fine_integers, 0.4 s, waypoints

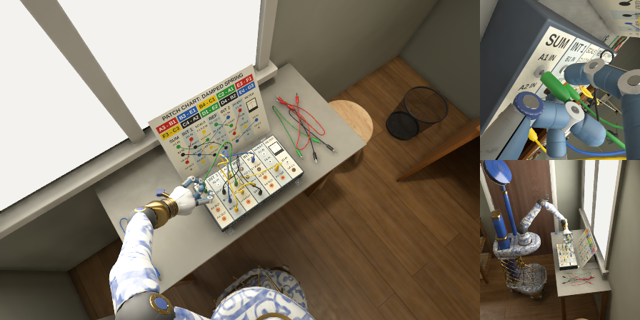R 537 -89 75, 8 -78 -63, 8 -62 78, 26, tips 0 28 102, 16 3 141, -17 4 141. Base. Camera 264 -21 995, 30 -22 -93, -58 -81 1
53718,-8853,7481,22425,1378,485,2559,0,2820,10232,1640,349,14093,-1700,382,14085,0,0,0

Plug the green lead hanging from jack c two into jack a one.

53714,-8853,7513,22423,1377,488,2645,0,2824,10198,1539,731,14493,-1501,761,14481,1,10,-2
